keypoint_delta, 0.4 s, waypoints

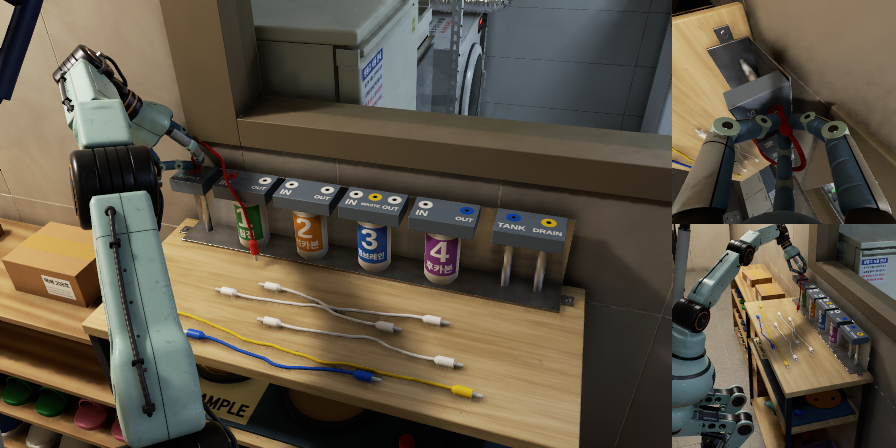R -311 542 1028, 54 81 24, 71 -59 39, 10, tips 0 -13 143, 9 9 145, -12 8 146. Base. Camera 718, -3 57 82, 100 5 0

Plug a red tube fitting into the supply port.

R502502501504495503489508496t500500500i499500499m502500499 B500500500
